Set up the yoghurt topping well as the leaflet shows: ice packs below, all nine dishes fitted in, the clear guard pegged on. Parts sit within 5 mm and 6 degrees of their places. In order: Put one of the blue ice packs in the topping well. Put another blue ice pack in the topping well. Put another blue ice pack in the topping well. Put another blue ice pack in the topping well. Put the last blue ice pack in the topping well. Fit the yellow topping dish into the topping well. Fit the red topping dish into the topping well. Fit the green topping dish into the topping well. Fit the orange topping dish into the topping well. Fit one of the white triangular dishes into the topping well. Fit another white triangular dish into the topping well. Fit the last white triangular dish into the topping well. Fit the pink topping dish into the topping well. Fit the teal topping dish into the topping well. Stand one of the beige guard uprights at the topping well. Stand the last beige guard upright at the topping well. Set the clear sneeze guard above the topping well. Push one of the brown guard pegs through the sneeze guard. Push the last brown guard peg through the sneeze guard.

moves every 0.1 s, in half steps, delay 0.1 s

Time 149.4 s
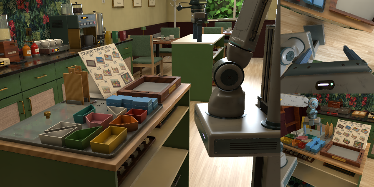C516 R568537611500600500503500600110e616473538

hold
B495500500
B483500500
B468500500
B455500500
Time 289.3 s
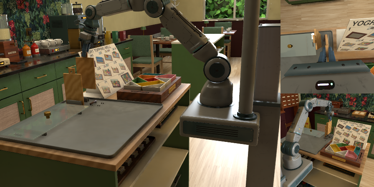C516 R429551638468594513537500593008e523490586

R598460505
R596462520
R596470533
R594478541
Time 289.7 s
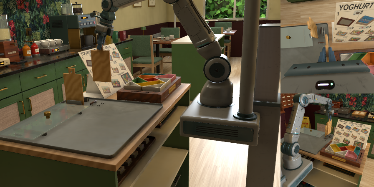C516 R450544641468594512537500593008e540478584

R591490549
R587500558
R584506566
R580506571
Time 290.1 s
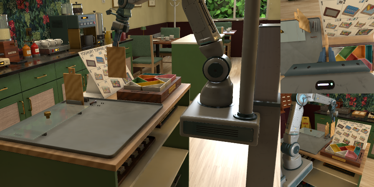C516 R469543653468594512537500593008e550475586

R577506573
R575506574
R574506576502502499500
R572506577
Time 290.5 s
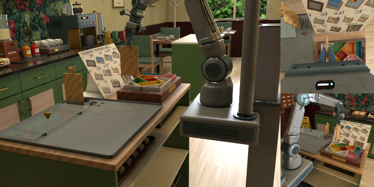C516 R486545669469594513538500593008e554475591

R569506579
R568508582
R569508584
R568508582
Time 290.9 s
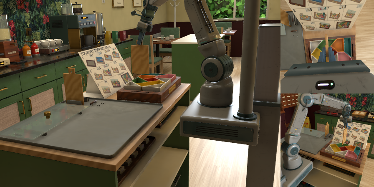C516 R501546687469594513538500593008e554477600

R566506583e494524553
R566506583
R566508583
R566508583
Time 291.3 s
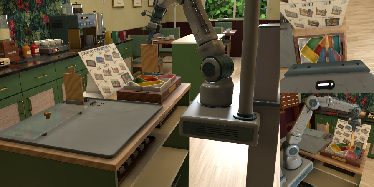C516 R515548705469594513538500593008e554483613

R564506584
R562510580
R551526563
R537542544
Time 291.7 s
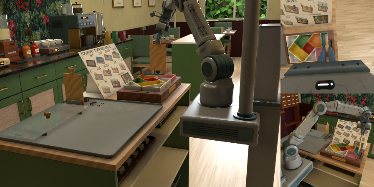C516 R529551721469594513538500593008e557492627

R517542520
R505530506
R499514498
hold
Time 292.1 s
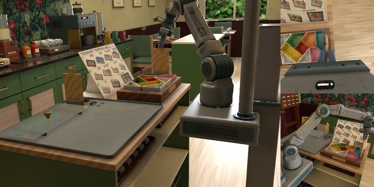C516 R531558724469594513538499593008e557494630

R500500500
hold
R500500500
R497506499
R496512497498500501500
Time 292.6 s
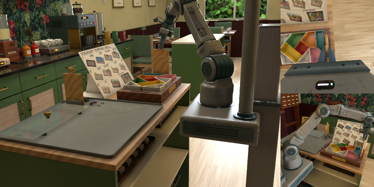C516 R531559724469594513538499593008e557494630

R497510499
R500506500
R500504500
R499508498
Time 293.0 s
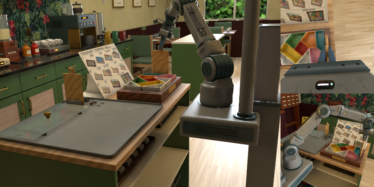C516 R530561724469594513538500593008e557494630

R502510499
R500508500
R500506500
hold
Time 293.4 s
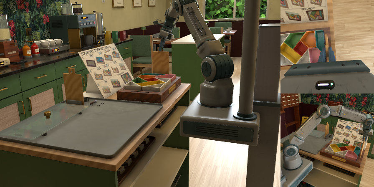C516 R530562724469594513538500593008e557495630

hold
hold
R500512500
R500526500
R500532500
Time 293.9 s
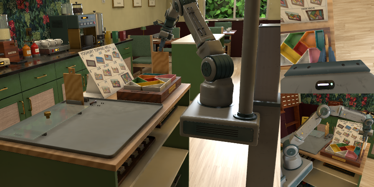C516 R530564724469594513538500593008e556495631

R500530500
R499524498
R499518498
hold
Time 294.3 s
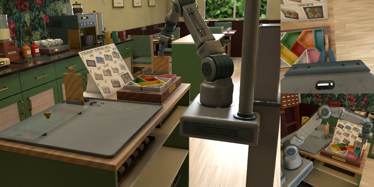C516 R530570724469594513538500593008e556496632

R500504500
R500504500500498500500
hold
hold
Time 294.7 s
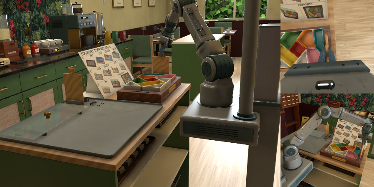C516 R530571724469594513537500593008e556496632

R500506500500500500536
hold
hold
hold
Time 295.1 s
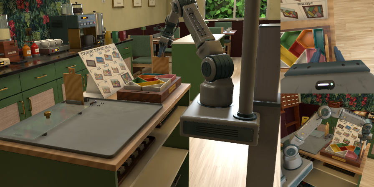C516 R530572724469594513537500593044e556496632

R500494500
R500478500
R497456499e495494491
R486432491
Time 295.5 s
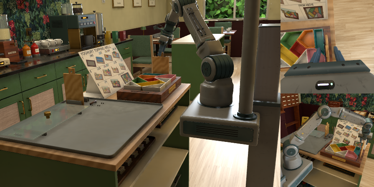C516 R530567724469594513537500593044e556495631

R471424479
R449450459
R426482441500500500497
R414500435
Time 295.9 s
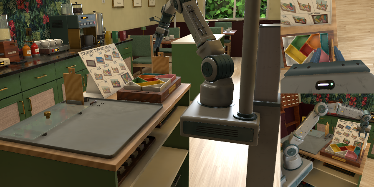C516 R520556716468594513537500593041e553490623

R413502433
R416502434
R416502434500500500497
R416504434
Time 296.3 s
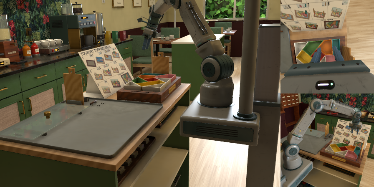C516 R501557702468594513538499593038e548486613

R416502434
R416502434
R416502434
R414502435
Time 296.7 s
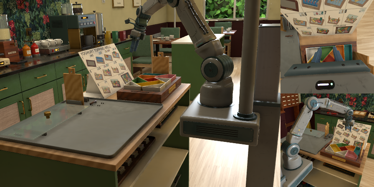C516 R482557687468594513538500593038e542484605

R415502436500500500496e464504467
R416504435
R416502434
R416502434
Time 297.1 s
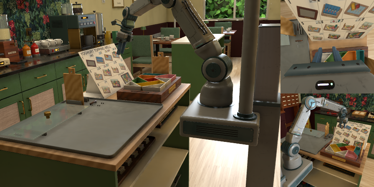C516 R464558673469594513538500593034e535485598

R416504434
R414504435
R414502435500500500496
R416502434
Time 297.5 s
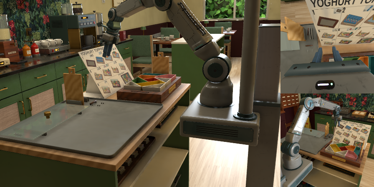C516 R445558659469594513538500593030e527489593

R416504434
R416504435
R415504436500500500497
R414502435
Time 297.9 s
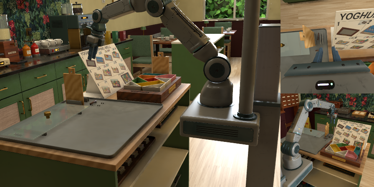C516 R427559645469594513538500593027e517495588

R416502434
R424504441
R436506450
R458514468
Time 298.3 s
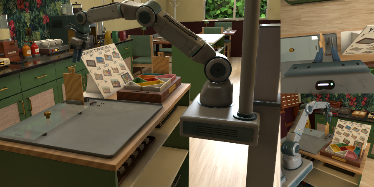C516 R410560632469594513538499593027e507506585

R478520484
R493514495499500503500
hold
hold
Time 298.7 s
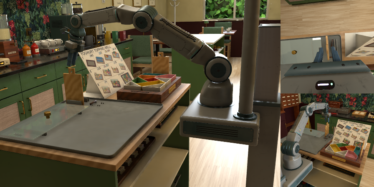C516 R407563629469594513538500592027e505508585

hold
R500512500
R500526500
R500536500
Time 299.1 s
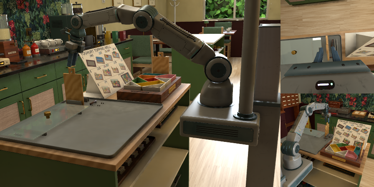C516 R407565629468594513538500592027e505508585

R500536500
R502528499
R500520500e494506489
R500512500e495506491
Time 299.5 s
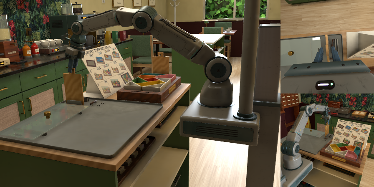C516 R407572629468594513538500593027e504509584

R500506500e498502496
R501500502500502500500
hold
hold
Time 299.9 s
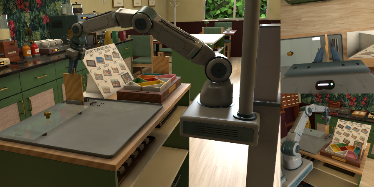C516 R407573629469594513539500592027e504510583

R500500500500500500473
hold
hold
hold
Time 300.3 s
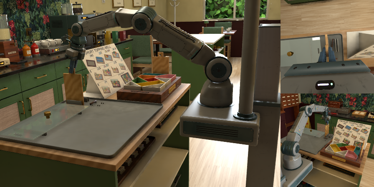C516 R407573629469594513539500592008e504510583

R500496500
R500480500
R503458501
R514434502
R531422504
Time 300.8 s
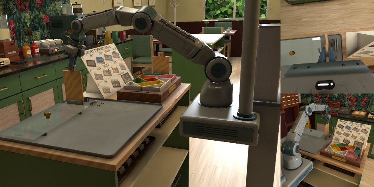C516 R408565629469594513539500592008e506507583

R563440508
R591470509
R604486509
R607488510
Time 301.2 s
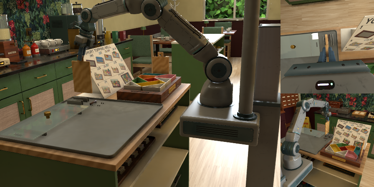C516 R425556631468594513539500592008e520491580

R605488511
R603488511
R603488511
R605488511499498498500
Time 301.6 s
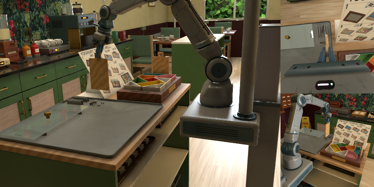C516 R448554634468594513539500592008e537479578

R604488509
R602488510
R602490510
R603490511
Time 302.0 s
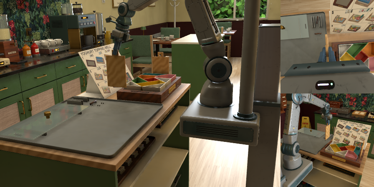C516 R471552636468594513538500593008e556472577

R603488511
R598492510
R581514507
R557534506
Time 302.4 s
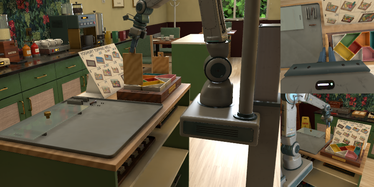C516 R491552638468594513538500593008e572468575

R527538504
R510530502
R502516499
R500504500
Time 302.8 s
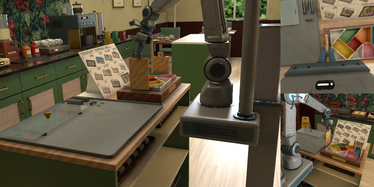C516 R495559638469594513538500593008e572468576

hold
hold
R498506501
R498512501
R499512498
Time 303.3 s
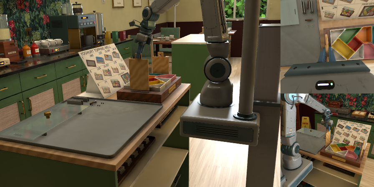C516 R495559638468594513538500593008e571469576

R499506498
R500506500
R500508500
R500508500
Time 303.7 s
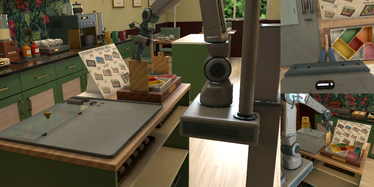C516 R495561638469594513538500593008e570469576

R500508500
hold
hold
hold
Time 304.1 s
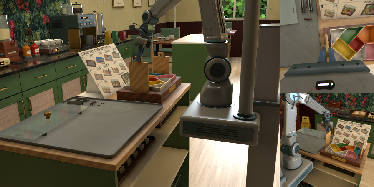C516 R495563638469594513538500593008e569469576

R500512500
R502526499
R502534499
R501532497501502502500
